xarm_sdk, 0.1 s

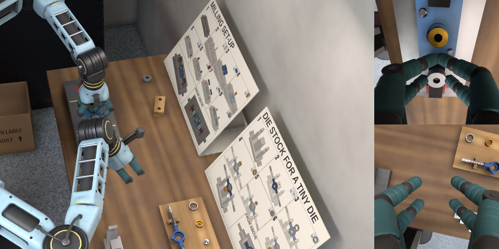R 463 -139 1036, 42 10 -90, 24 -97 0, 38, tips 19 -27 131, 19 27 131, -19 27 131, -19 -27 131. L 418 143 944, 0 0 -100, 100 3 0, 0, tips 19 7 127, 19 -4 126, -19 -20 130, -19 20 130. Base. Camera 224 -1083 2387, 24 60 -76, 96 -28 8
right.set_servo_cartesian([463.0, -139.2, 1036.1, 179.7, -25.2, 13.8])
right.set_gripper_position(286)
right.move_thumb(18.6, -27.0, 131.2)
right.move_index(18.6, 26.8, 131.1)
right.move_middle(-18.6, 26.6, 130.9)
right.move_ring(-18.6, -26.9, 131.1)
left.set_servo_cartesian([418.4, 143.3, 944.0, -179.9, 0.0, 91.5])
left.set_gripper_position(0)
left.move_thumb(18.6, 6.6, 127.2)
left.move_index(18.6, -4.1, 126.3)
left.move_middle(-18.6, -19.5, 130.1)
left.move_ring(-18.6, 19.6, 130.1)
base.move(0.0, 0.0, 0.0)

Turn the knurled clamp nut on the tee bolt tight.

right.set_servo_cartesian([463.1, -139.3, 1036.1, 179.7, -25.3, 13.8])
right.set_gripper_position(290)
right.move_thumb(18.6, -27.4, 130.5)
right.move_index(18.6, 27.1, 131.2)
right.move_middle(-18.6, 27.4, 131.3)
right.move_ring(-18.6, -27.1, 131.2)
left.set_servo_cartesian([419.9, 143.3, 944.5, -179.8, -0.1, 86.0])
left.set_gripper_position(28)
left.move_thumb(18.6, 12.0, 130.2)
left.move_index(18.6, -10.7, 129.3)
left.move_middle(-18.6, -16.6, 130.2)
left.move_ring(-18.6, 18.1, 130.1)
base.move(-0.1, 0.2, 0.0)
